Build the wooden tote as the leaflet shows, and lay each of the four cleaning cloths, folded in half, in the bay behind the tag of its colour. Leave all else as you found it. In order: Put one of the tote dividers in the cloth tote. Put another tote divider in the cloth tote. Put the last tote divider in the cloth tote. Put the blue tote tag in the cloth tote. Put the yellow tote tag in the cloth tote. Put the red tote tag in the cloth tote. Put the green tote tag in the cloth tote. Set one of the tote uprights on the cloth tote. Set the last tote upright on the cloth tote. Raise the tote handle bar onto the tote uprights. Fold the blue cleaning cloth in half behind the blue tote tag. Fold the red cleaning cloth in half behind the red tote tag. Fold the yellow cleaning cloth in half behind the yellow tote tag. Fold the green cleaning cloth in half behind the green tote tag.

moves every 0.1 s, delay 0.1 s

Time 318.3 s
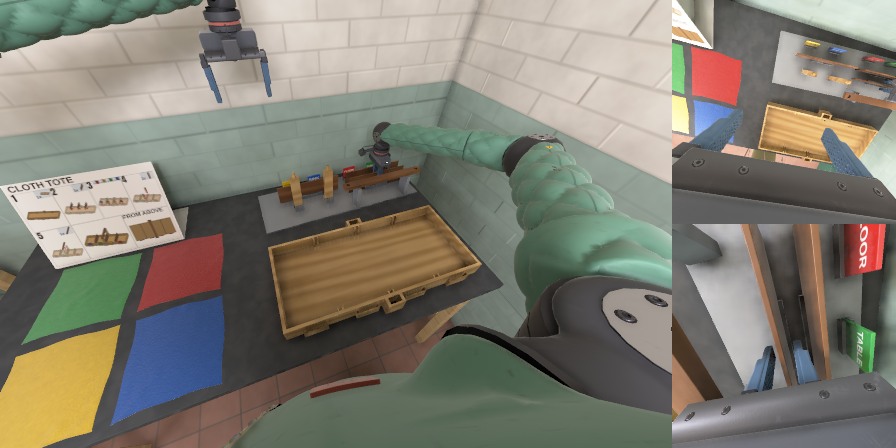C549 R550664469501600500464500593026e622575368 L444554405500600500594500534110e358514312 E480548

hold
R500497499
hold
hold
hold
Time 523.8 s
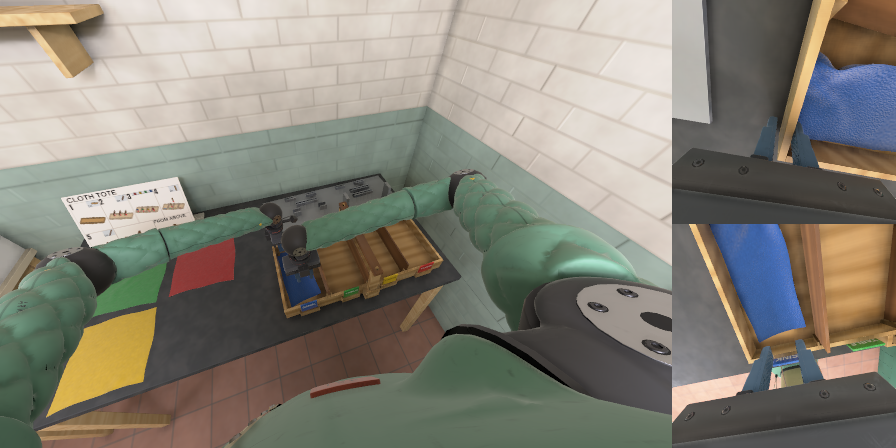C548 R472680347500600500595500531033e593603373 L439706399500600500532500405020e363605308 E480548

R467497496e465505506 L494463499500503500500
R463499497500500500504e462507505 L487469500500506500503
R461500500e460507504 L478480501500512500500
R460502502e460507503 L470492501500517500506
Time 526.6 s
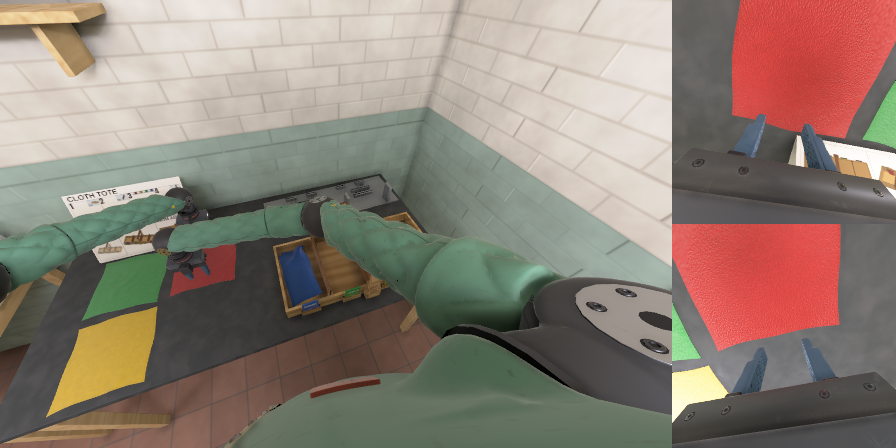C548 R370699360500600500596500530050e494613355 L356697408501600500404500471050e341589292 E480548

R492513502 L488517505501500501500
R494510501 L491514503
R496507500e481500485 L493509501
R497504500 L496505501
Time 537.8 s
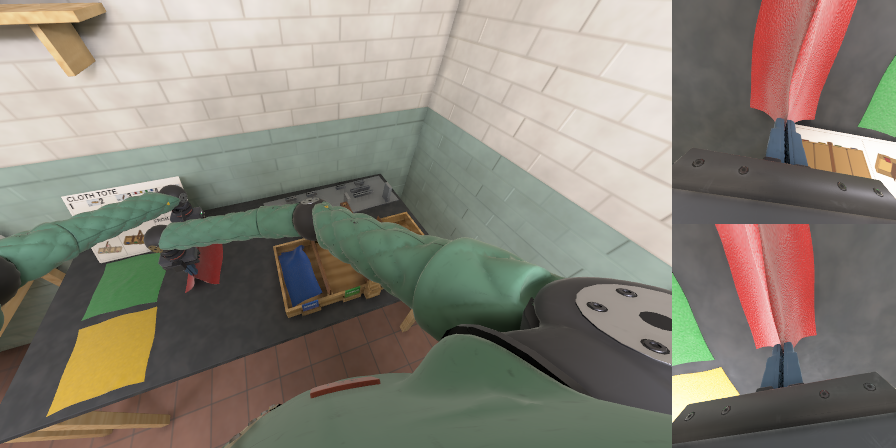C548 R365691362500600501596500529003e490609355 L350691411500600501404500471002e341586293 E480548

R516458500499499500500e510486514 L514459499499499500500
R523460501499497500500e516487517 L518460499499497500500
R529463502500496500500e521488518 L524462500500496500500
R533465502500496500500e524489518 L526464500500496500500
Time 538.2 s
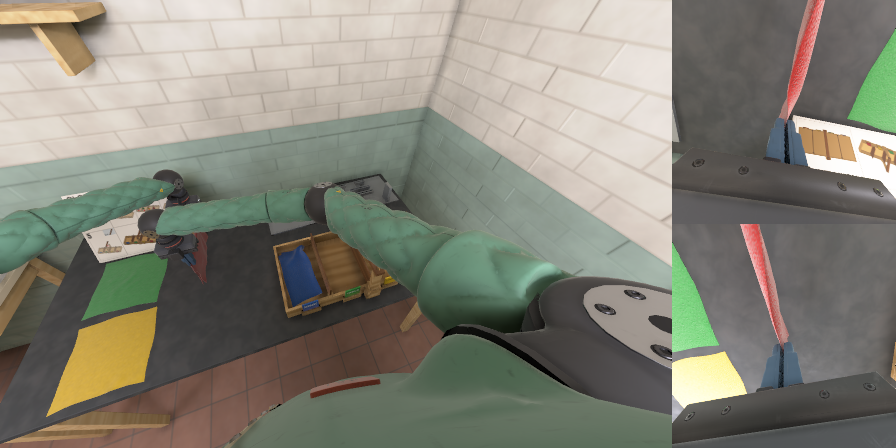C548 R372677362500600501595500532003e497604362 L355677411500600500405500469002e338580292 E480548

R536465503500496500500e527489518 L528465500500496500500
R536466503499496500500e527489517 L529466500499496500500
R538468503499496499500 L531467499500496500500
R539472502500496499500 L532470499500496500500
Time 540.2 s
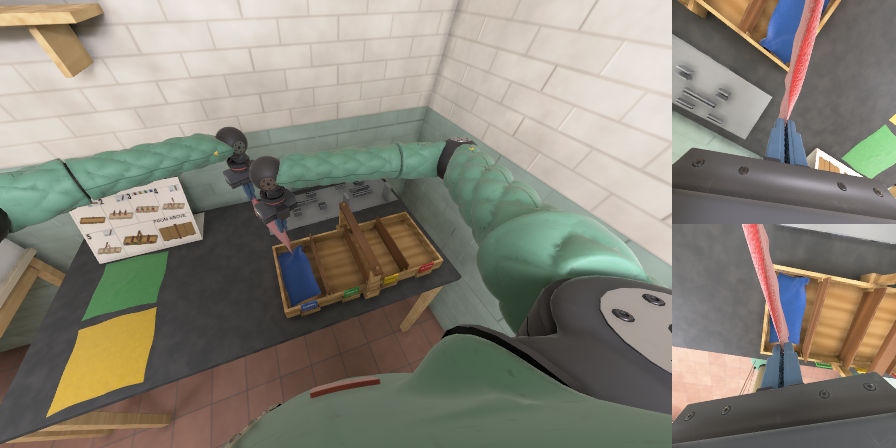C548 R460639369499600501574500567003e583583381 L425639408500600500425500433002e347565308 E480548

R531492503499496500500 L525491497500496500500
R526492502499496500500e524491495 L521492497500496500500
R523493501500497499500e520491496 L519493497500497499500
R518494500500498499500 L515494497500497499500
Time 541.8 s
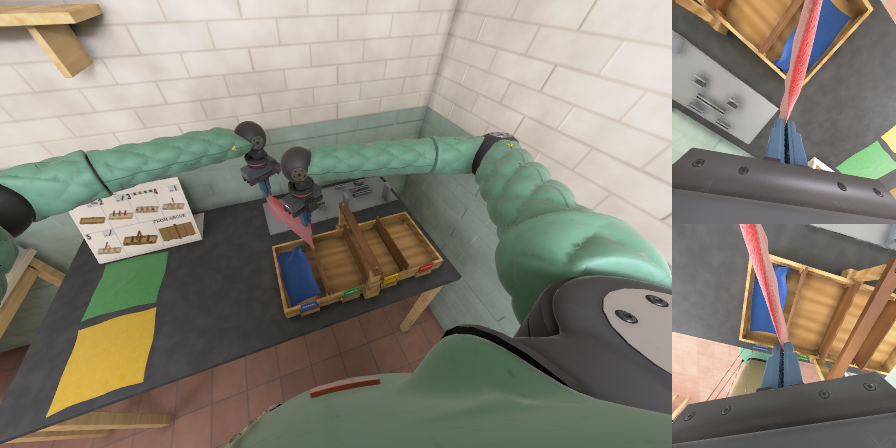C548 R477634371499600500569500573003e603578377 L439635406500600500431500428002e353564314 E480548

hold
hold
hold
hold
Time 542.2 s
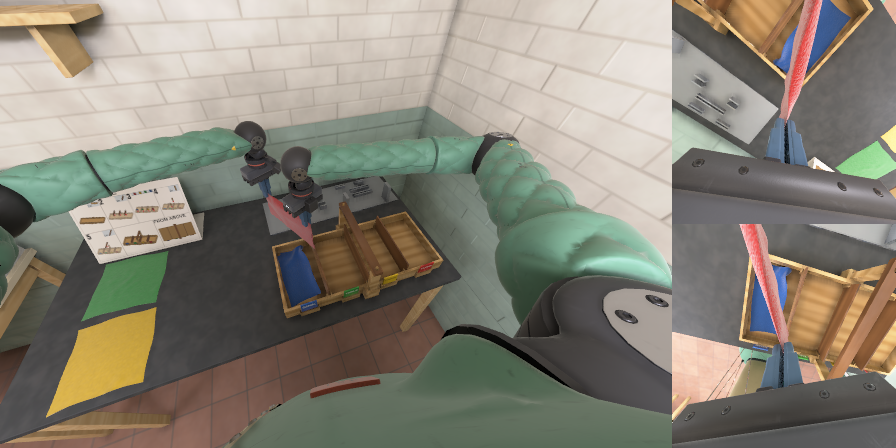C548 R477634371499600500569500573003e603578377 L439635406500600500431500428002e353564314 E480548

hold
B500500497
B501500487
B502499473
B503498458
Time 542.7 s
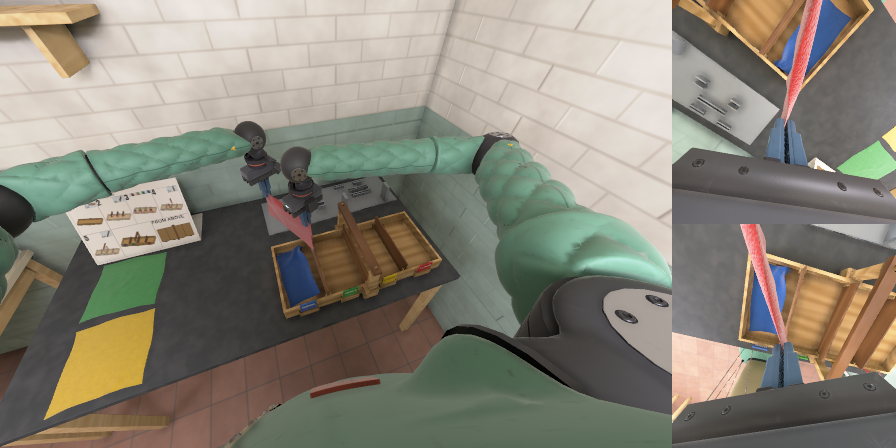C548 R477634371500600500569500573003e604578377 L439635406500600500431500428002e354564314 E480548

R502499500 B504497445
B505497433
B505497427
B505497424
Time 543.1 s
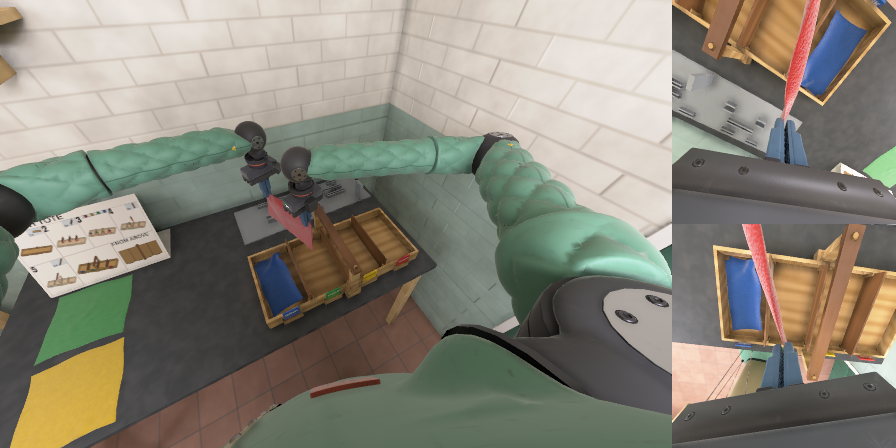C548 R478634371500600500569500573003e604578377 L440635406500600500431500428002e354564314 E480548

B505497425
B505497429
B504497438
B504497449
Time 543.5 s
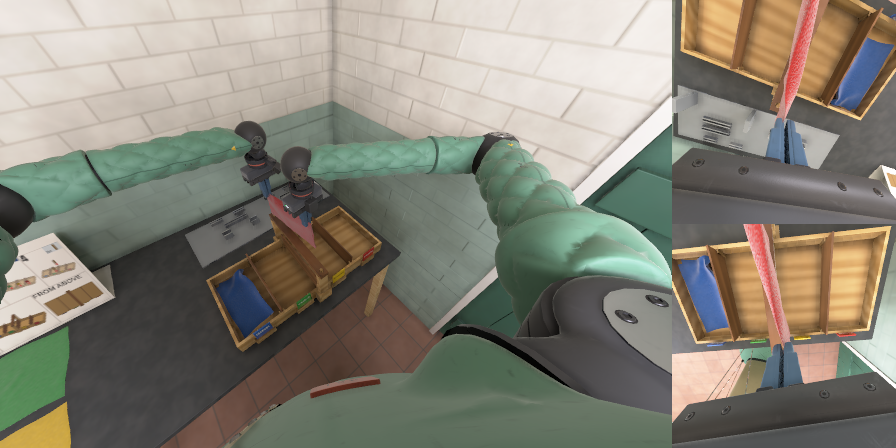C549 R477634370499600500569500573003e603578376 L439635406500600500431500428002e353564313 E480548

B503498464
B501499480
hold
hold
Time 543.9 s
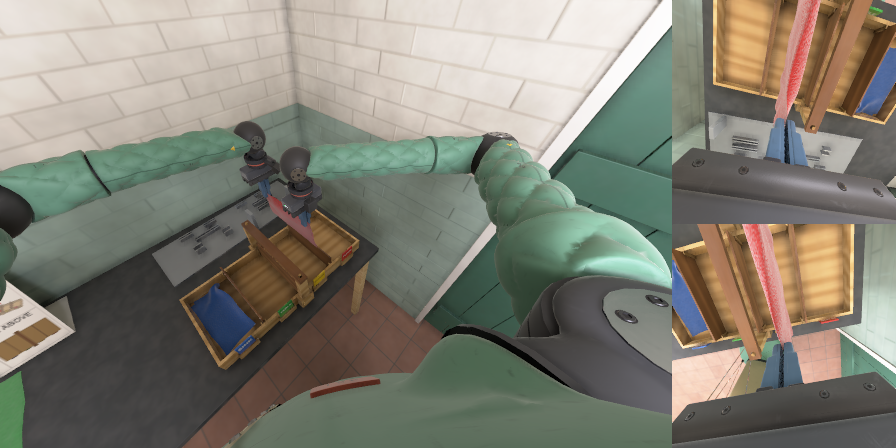C549 R476634370499600500569501573003e602578376 L438635406500600500431499428002e352564313 E480548

hold
hold
L502499500
hold
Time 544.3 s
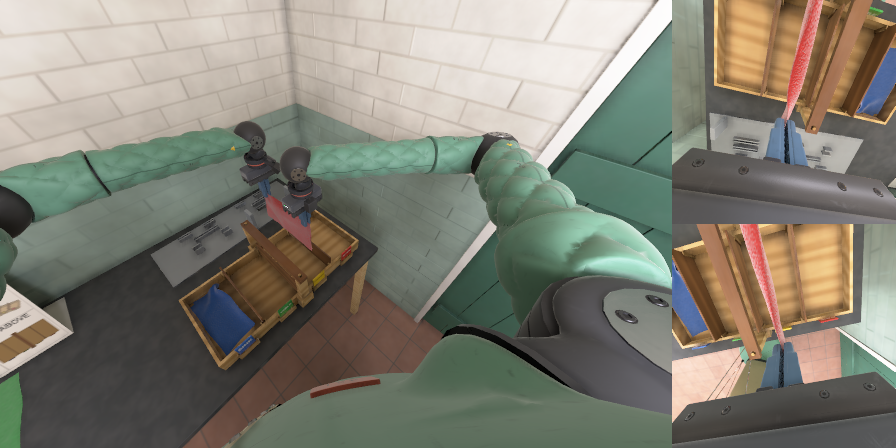C548 R477634371500600500569500573003e603578377 L439635406500600500431500428002e354564314 E480548

hold
hold
hold
hold
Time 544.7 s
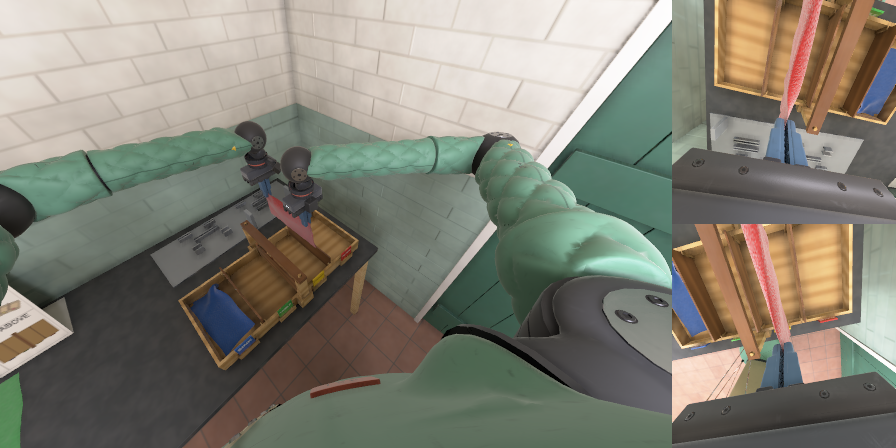C549 R477634371499600500569500573003e603578377 L439635406500600500431500428002e353564313 E480548

hold
hold
hold
hold
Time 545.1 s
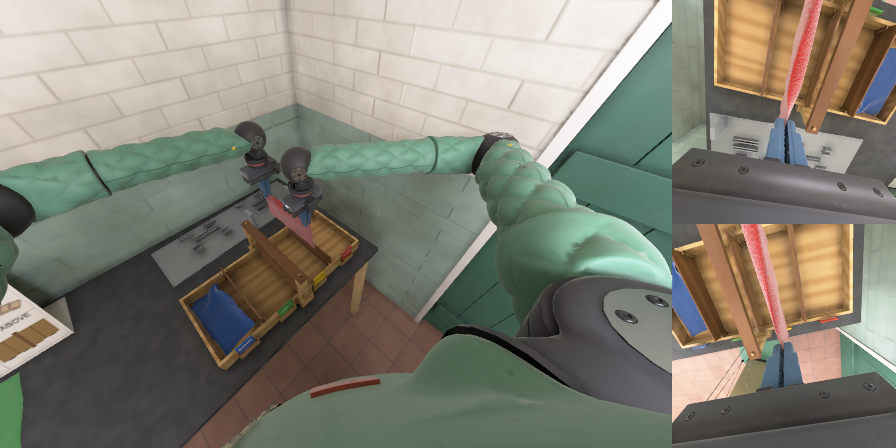C548 R477634371499600500569500573003e603578377 L439635406500600500431500428002e353564314 E480548

hold
hold
hold
hold
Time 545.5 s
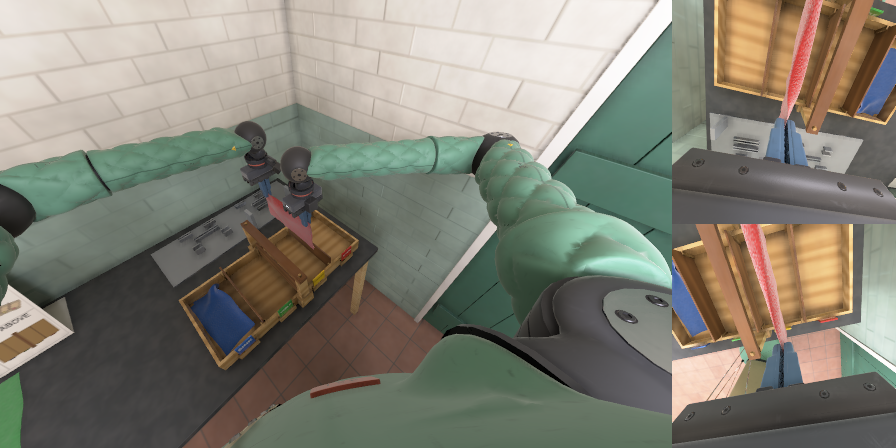C549 R477634371499600500569500573003e603578377 L439635406500600500431500428002e353564314 E480548

hold
hold
R500503499 L500503499
R501508500 L501508499
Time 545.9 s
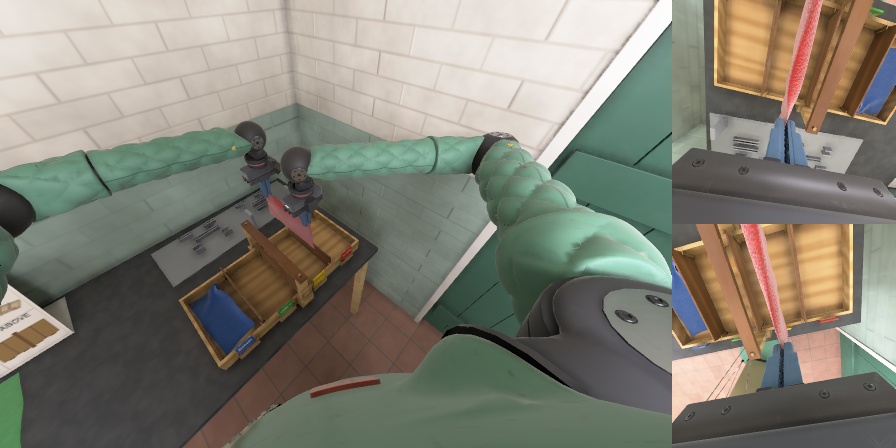C548 R477634371499600500569500573003e603578377 L439635406500600500431500428002e353564314 E480548

R501514500 L501514500
R501518500 L502517501
R502525500 L502523502
R503529502 L502528502
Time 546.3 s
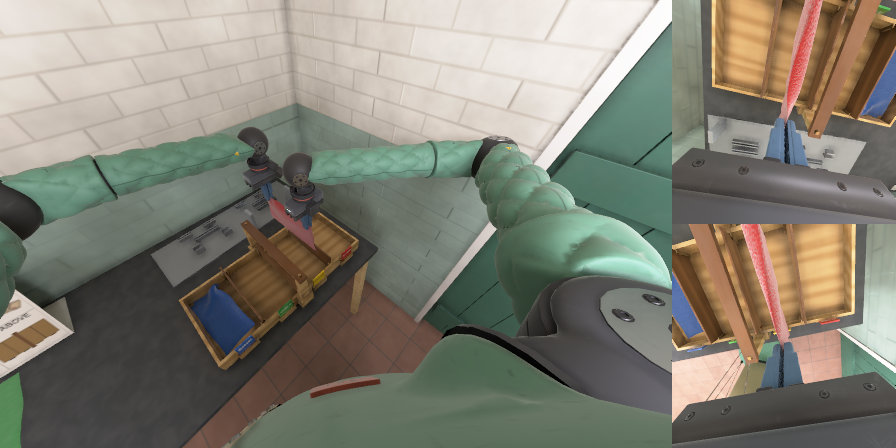C548 R478640371499600500569500573003e604581376 L440640407500600500431500428002e354567314 E480548

R503533502500501500500 L502532502
R503533502e497514497 L503532503
R503534502 L504534502
R503533503 L504532503
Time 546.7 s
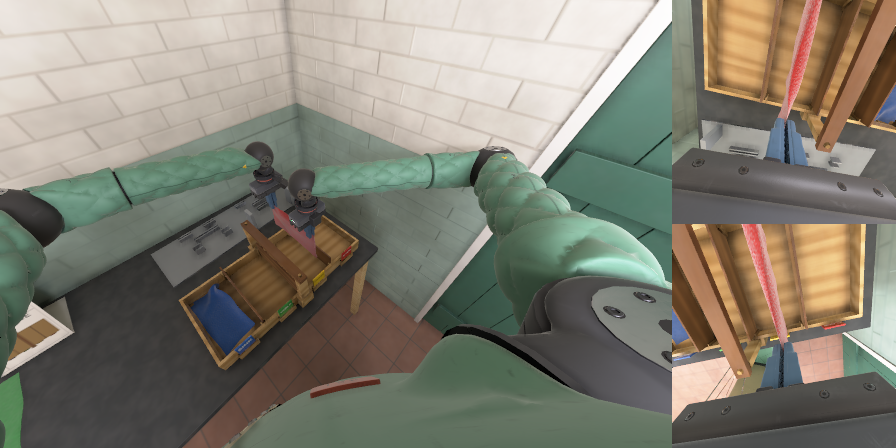C548 R479653373500600500569501572003e605586374 L441653409500600500431500428002e358574316 E480548

R505532503 L505531504
R506529505 L507529506501501500500
R509525508 L509525508
R510522510 L510523509
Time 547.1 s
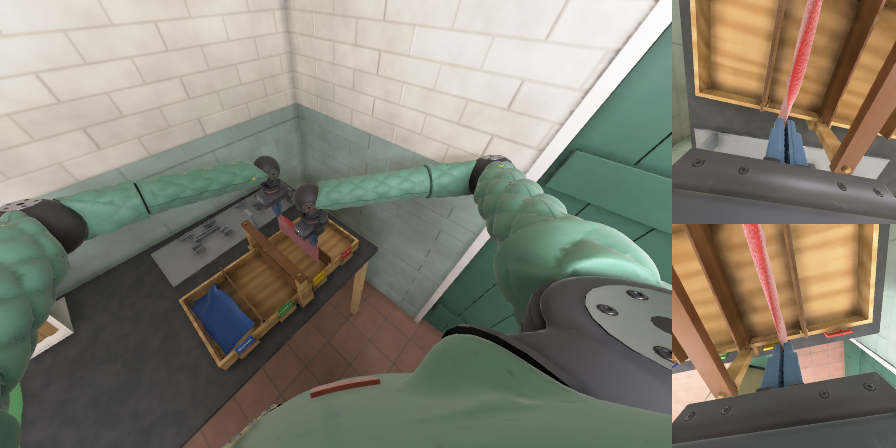C549 R481667375500600500569501572003e606592372 L444666411500600500431500428002e362581318 E480548

R511519511 L511518511
R510515510e501502498 L511516510
R510513509 L510514509
R509511509 L508512508
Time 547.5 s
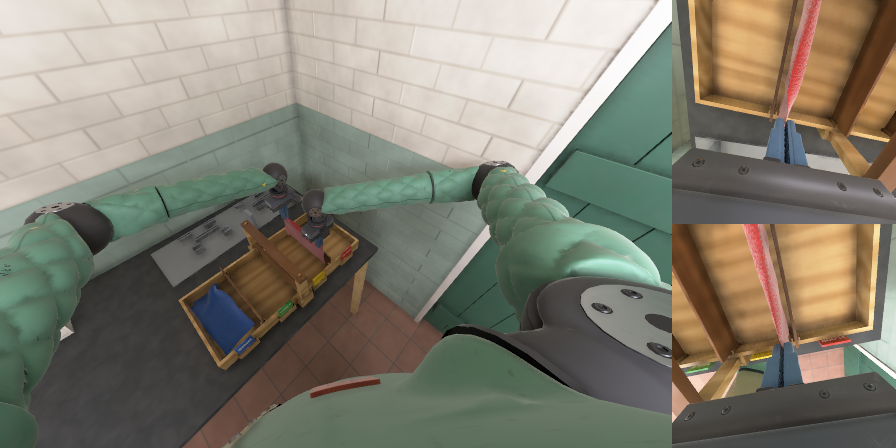C549 R485676379499600500569501572003e609594370 L448676416500600500430500428002e369586321 E480548

R508511507501500499500 L507510508
R508510507 L508509507
R507510507 L508510507
R508510507 L508510507501500499500
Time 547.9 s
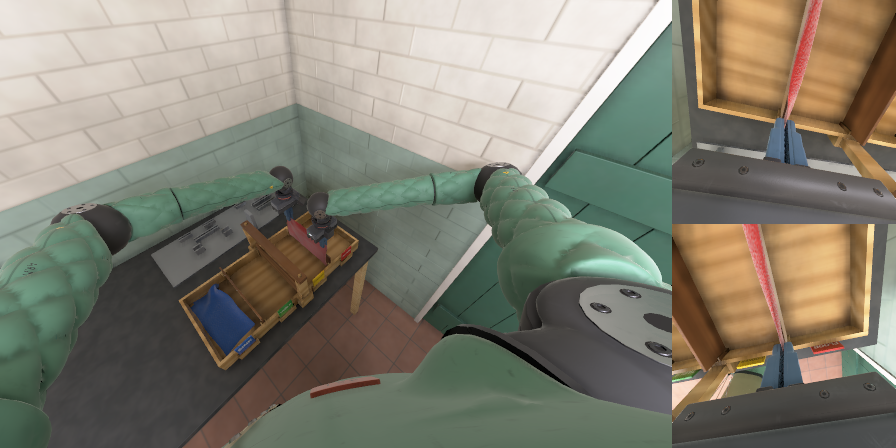C549 R489681383500600500569500572003e610595368 L451681419500600500430500428002e375589324 E480548

R508510507501500499500 L508510507
R508511507 L507510507
R507510507 L508510507501500499500
R507510507501501499500 L507510507502500499500
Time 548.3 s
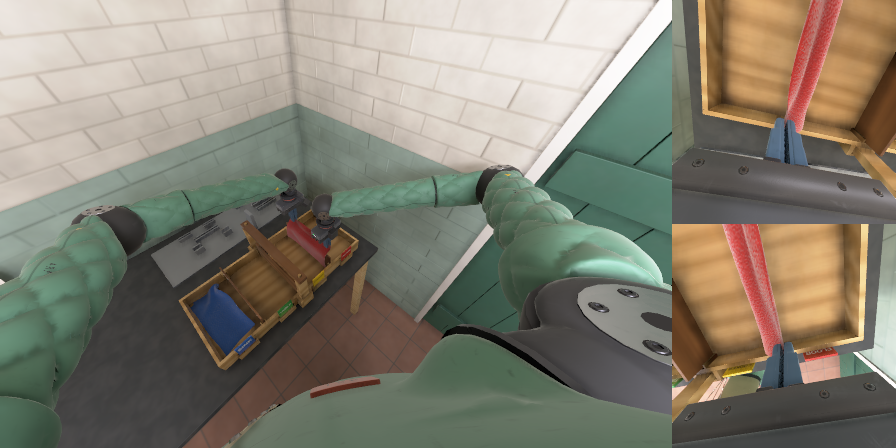C549 R492686387501600501569499572003e612596367 L455686423501600500430501428002e380592325 E480548

R507510507 L507510507
R507510507501500499500 L507510507
R508510507 L508509507501500499500
R508510507 L508510507
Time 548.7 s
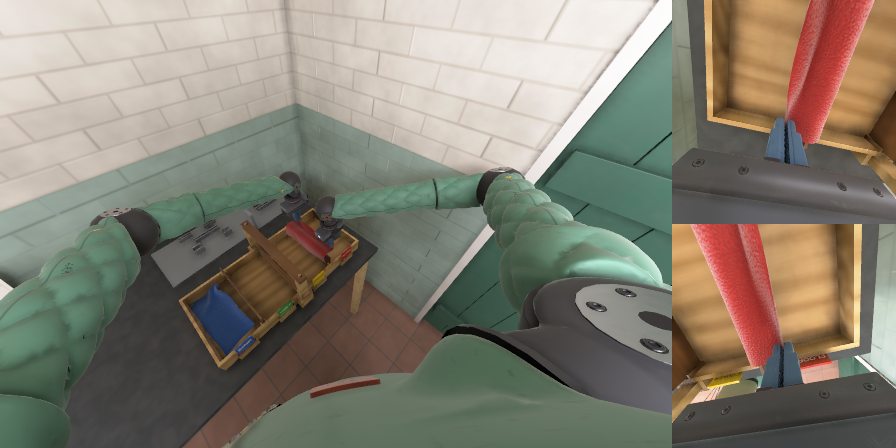C549 R496691390502600502570497572003e613597366 L458691426502600502430502428002e385595327 E480548

R507510507501500500500 L508510507
R507510507 L507510506501500500500
R507510507501500499500e495502502 L506510506
R507510507 L507510506
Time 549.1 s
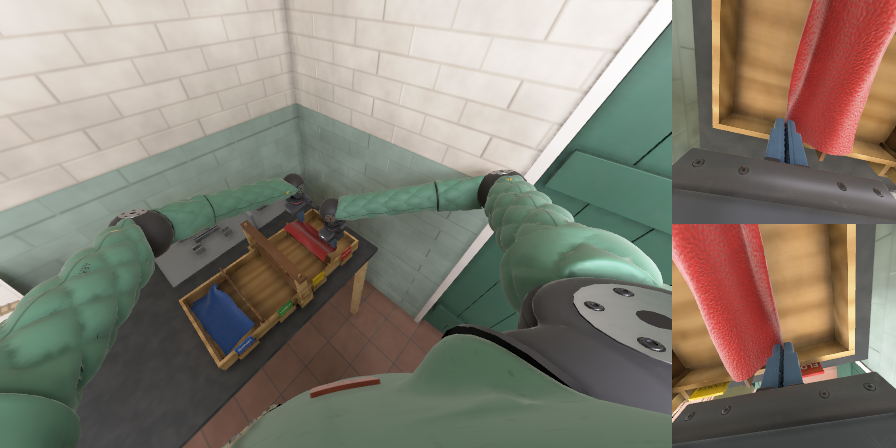C549 R499696393502600502569497572003e614598365 L461696430503600502431503428002e391598328 E480548

R507510507 L507510507501500499500
R508511506 L508510507
R508511507501500500500 L508510507
R508511507 L507510506501500500500
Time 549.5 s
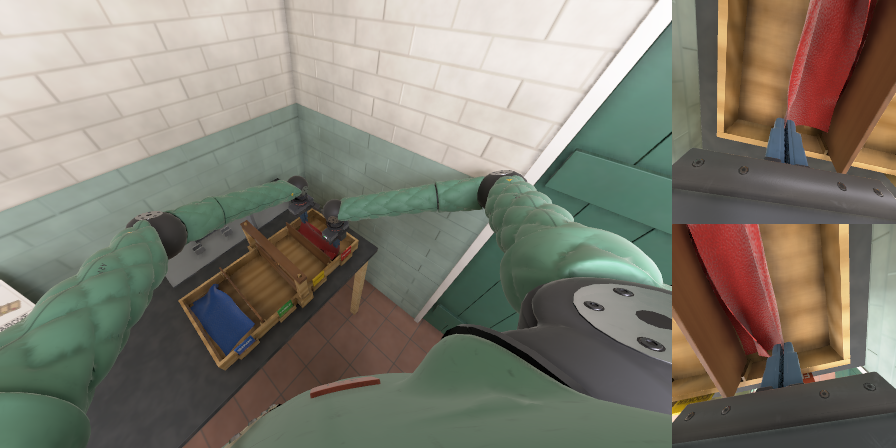C549 R502700397503600503569496572003e614599365 L464700433504600503431505428002e398601330 E480548

R508510506 L507510506
R507509507501500499500 L507509507
R507508508 L508508508
R507508507 L508507507
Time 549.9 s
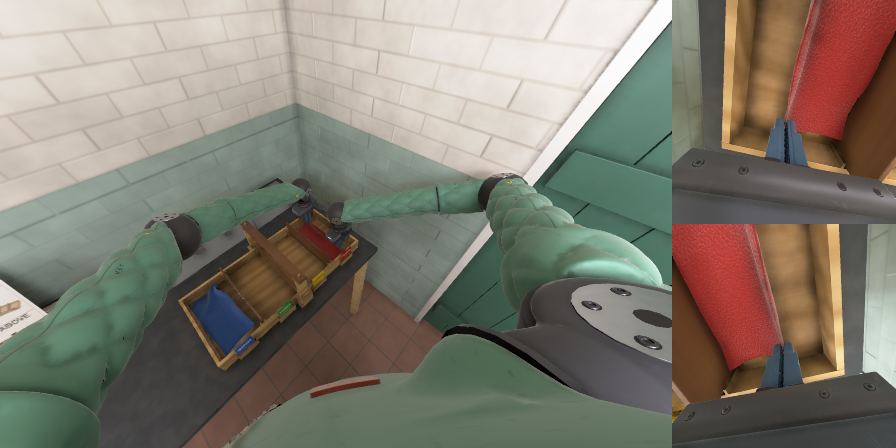C549 R505705400503600504569495572003e615600364 L467705436504600503431505428002e405604331 E480548

R508506507 L507506506
R507505506500500500500 L506505505
R505503504 L505503504
R503502502 L504501502
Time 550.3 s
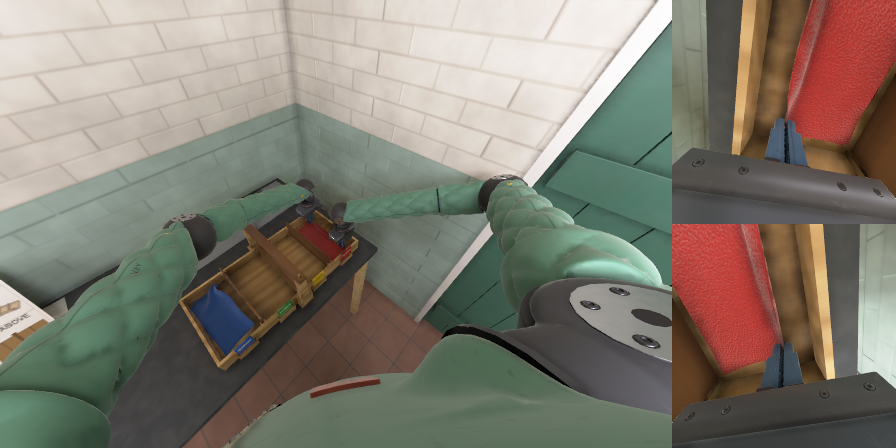C549 R508709403504600504569495572003e615601363 L470709440504600503431505428002e413606332 E480548

hold
R500499500
hold
hold
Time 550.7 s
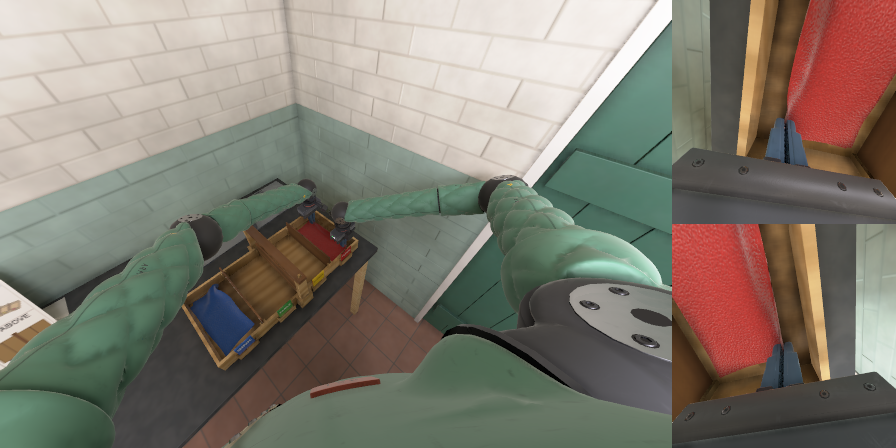C549 R509710405504600504569495572003e615601363 L472710441503600504431505428002e415606333 E480548

hold
hold
hold
R501498499
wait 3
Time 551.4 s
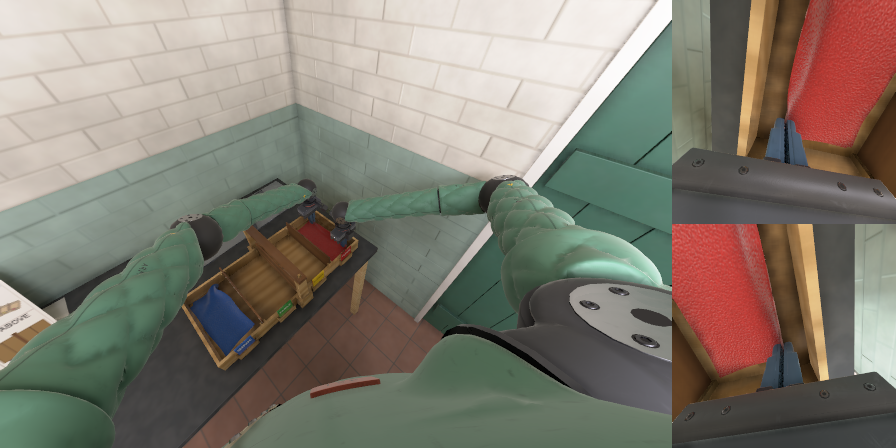C549 R510710405504600504569495572003e616601363 L472710441503600504431505428002e415606333 E480548

R499499498500500500517 L499498499500500500517
hold
L500498498
R500498499
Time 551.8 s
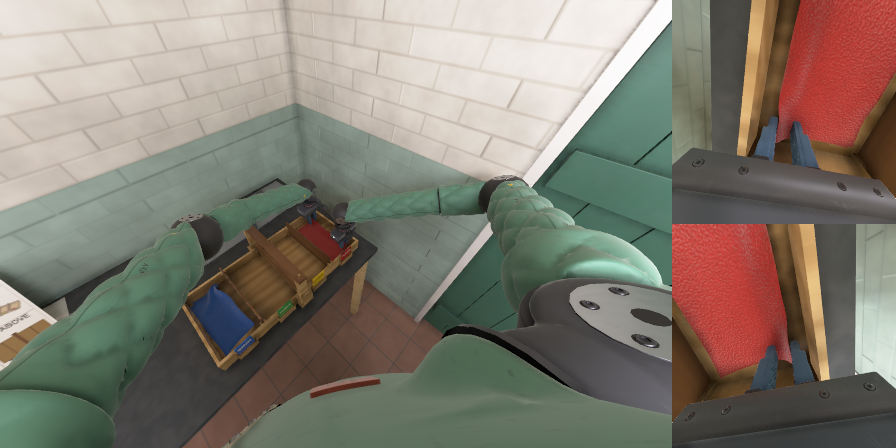C549 R509710405503600504569495572020e615601363 L472710441503600503431505428019e416606333 E480548

hold
hold
R499496498 L499495498
R499492498 L499491498
R499486499e496495504 L499486498
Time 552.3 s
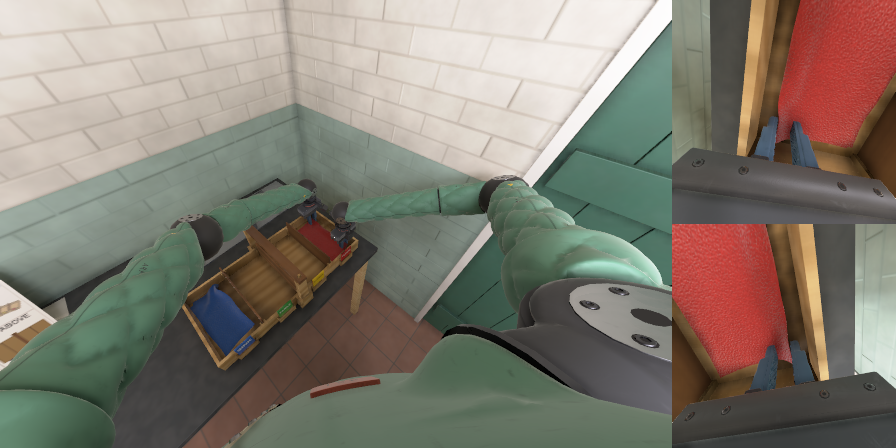C549 R509709404503600504569495572020e616601363 L472710441503600503431505428019e415606333 E480548

R499481499 L499481498
R498476498 L498476498
R498472497 L498471498
R497467496500500500503 L498465497500500500503
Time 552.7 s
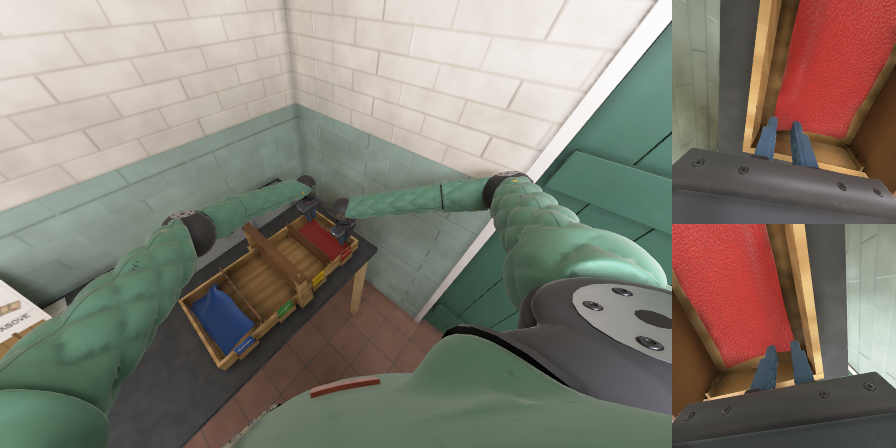C549 R509703404503600504569495572020e617598363 L471703440503600504431505428019e411603333 E480548

R496463495 L496462495
R492459492500501500507e498485507 L493459493500501500507
R487456488499502500500 L490456490499502500500
R482456484498502501505 L486456487499503500505e483479502
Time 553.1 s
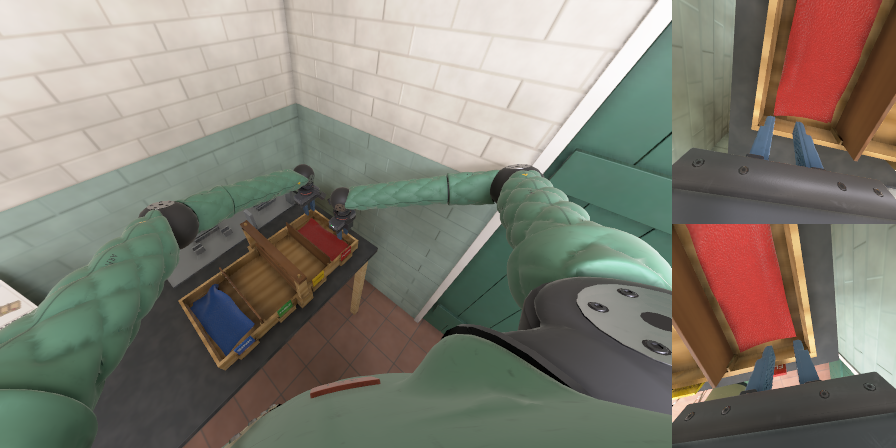C549 R508689403503600504570495571027e620592364 L470689439503600504430505428026e402595333 E480548

R480456481498503501500 L484456485498503501500
R478457479499503501504 L482456484498503501504
R477459478499503501500 L482457482498503501500
R476461478498503501504 L480460482499503501505
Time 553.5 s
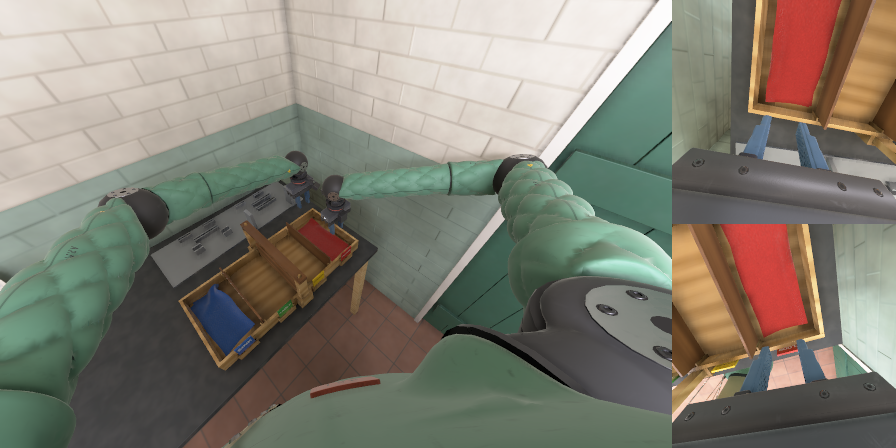C549 R500672396502600502572497569036e619587366 L464672434502600502427503431035e390585332 E480548

R473466477498504501500 L478465481499504502500
R468472474499505501500e475499513 L475472479498505501500
R463479471500506501500e468503514 L472479478499506500500
R459485469500507500503e461506515 L469486477499507500500
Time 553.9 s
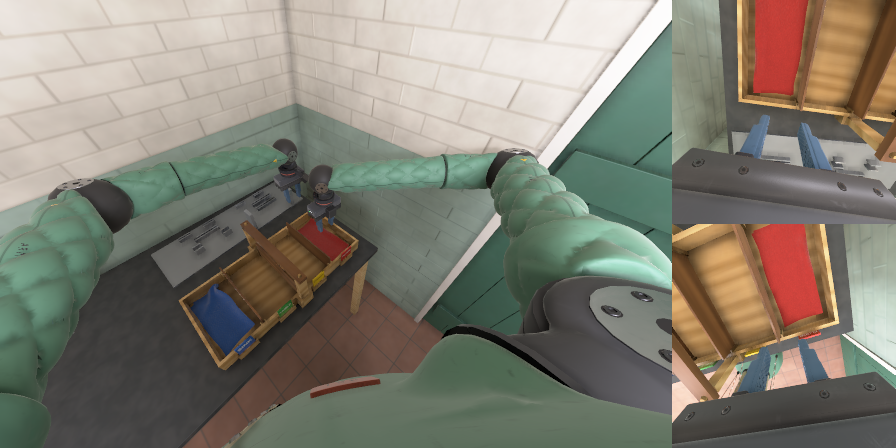C549 R489658387500600500576500565040e613585370 L455657427500600501424501435040e377577328 E480548

R455491466499508500500e456511514 L466490475500508500500
R455494466500508500500e454512513 L467494474499508500504
R455495465500508500500 L466495474500508500500
R455494466500508500503 L467494474500508500504
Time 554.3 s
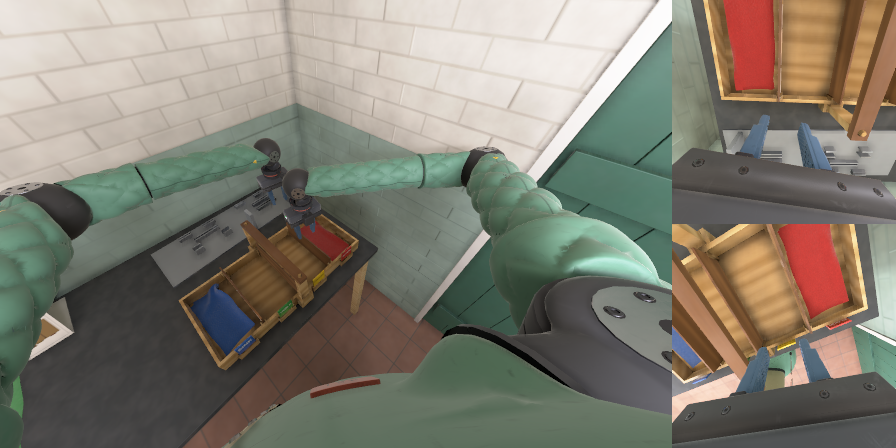C549 R472654375500600500583500556043e597588376 L443654418500600500417500444042e364574320 E480548

R454494466500508500500 L466494474500508500500
R453494466500508500500e447511507 L466494473499508500500
R454495467500508500500 L467495474499508500500
R454495468500507500503 L467494474500507500503
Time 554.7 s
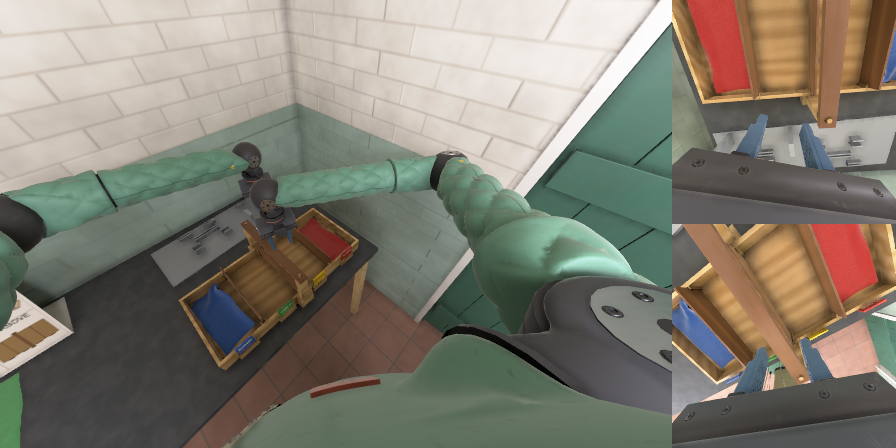C549 R454652361500600500589500546046e578592380 L430652408500600500411500454046e351571310 E480548

R454495467500507500500 L467495473500508500500
R455495468500508501500 L468496473500508500500e479497477
R456499469500508501500 L469499474499508500500e481497478
R456503469500507500500e447511493 L469502474500507500500
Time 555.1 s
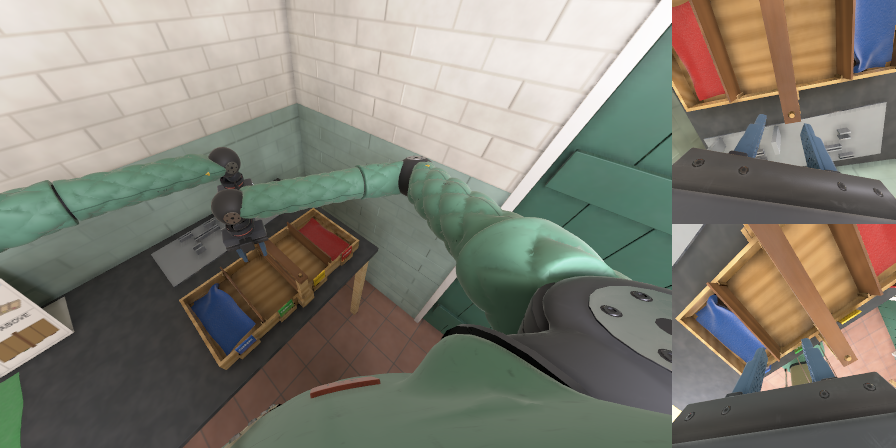C548 R435650349500600500593500536049e557597380 L416650398500600501407500464049e340569299 E480548

R457508471500507500500e449510491 L470507475500507500500
R458511472500507501500 L470511475500507500500
R460515472500507501500 L471515476499506500500
R461517473500506501500 L472517476499506501500
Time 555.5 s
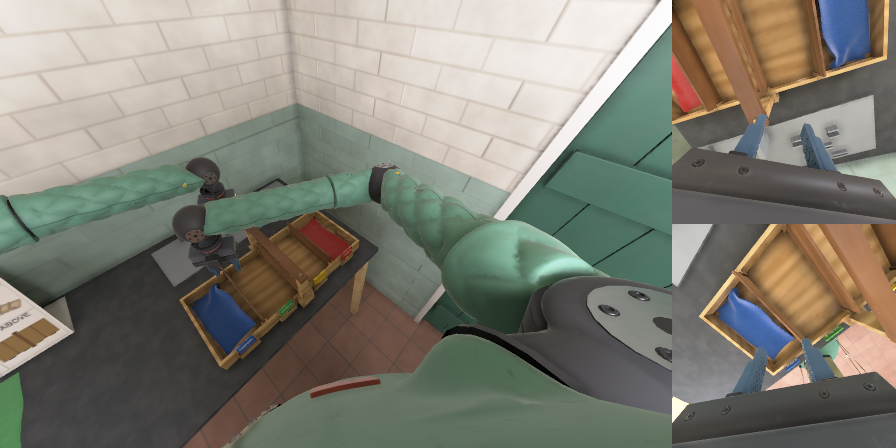C548 R417654338501600500597500526049e536601377 L403654388501600501403501474049e331569287 E480548

R462517475501506500500 L473517477500506501500
R465516477500505500500 L475515479500506500500
R468514478500505501500e463509483 L477514480500505500500
R473512482500505501500e470507485 L481512483500504500500
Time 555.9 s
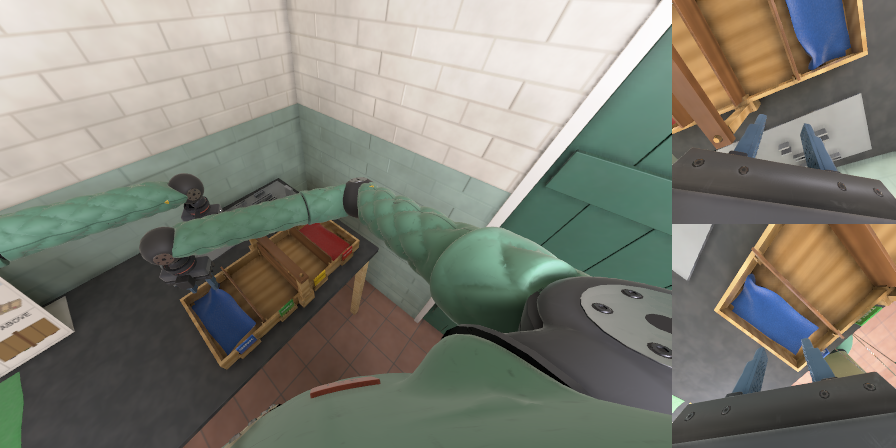C548 R401661327501600500598499518049e519608370 L391661379500600500402500482049e325571276 E480548

R477509484501504501500 L483511485500504500500
R480508486500503501500 L486508487500504500500
R483506488500502501500 L488506489
R488505491500502500500 L492504491500502501500
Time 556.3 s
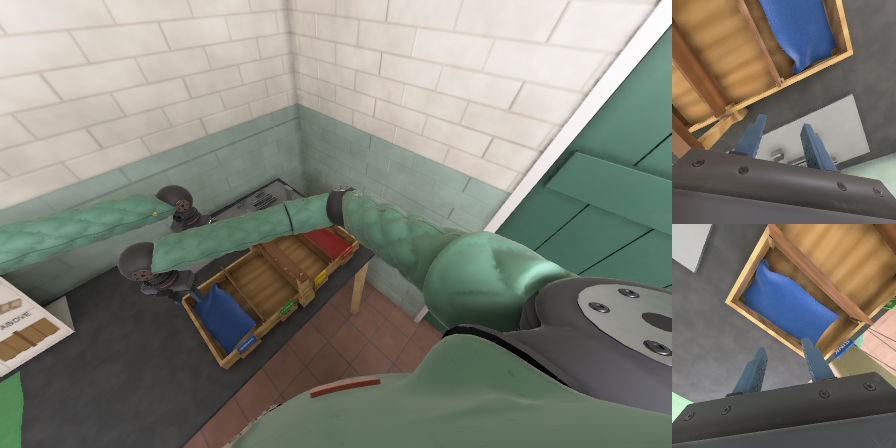C548 R390666321500600500599500512049e509611365 L384666373501600500401501488049e322572269 E480548

R492503493 L495503494
R496502496500501500500 L497501496500501500500
hold
hold
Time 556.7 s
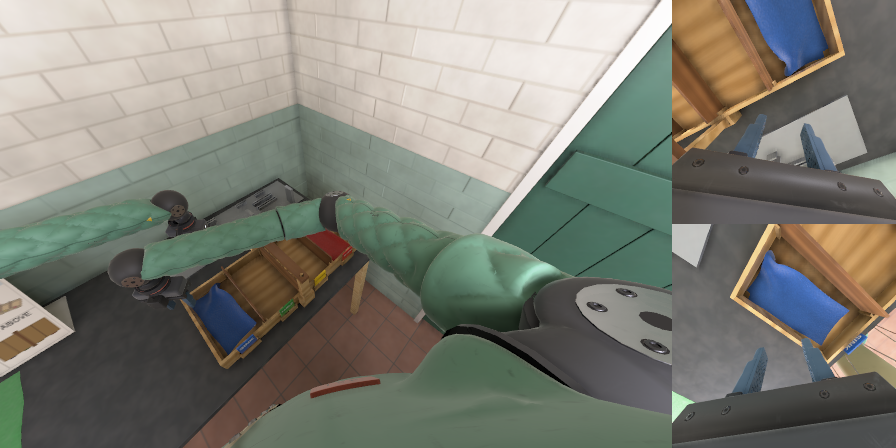C548 R386668319501600500600499510049e505612362 L381668371500600500400500490049e321573266 E480548

hold
R501498499
hold
R502498500 L503498500
L504498500
L504498500
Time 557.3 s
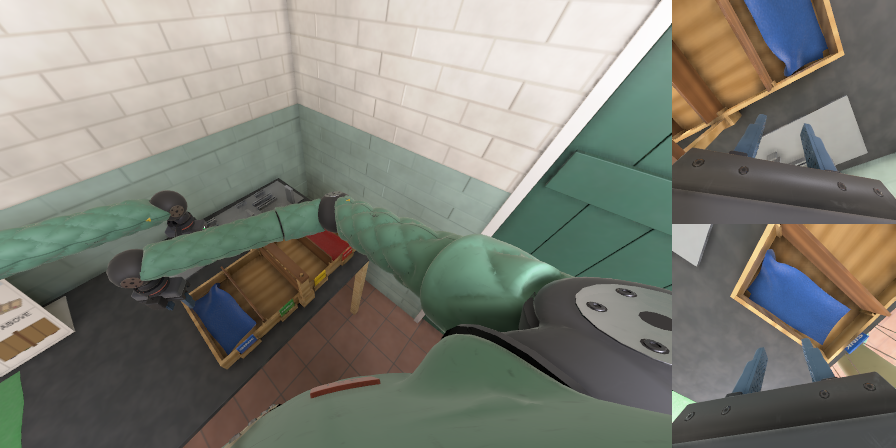C548 R386668319501600500600499510049e504613362 L381668370500600500400500490049e321573266 E480548

hold
hold
hold
B500500501
B500503509
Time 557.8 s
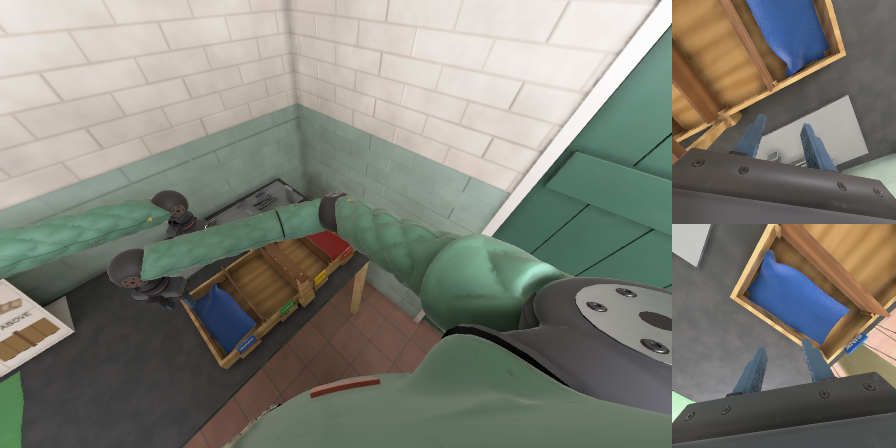C548 R386668319501600500600499510049e504613362 L381668371500600500400500490049e321573266 E480548

B499508521
B498513533
L498499497 B497517545
B496521555
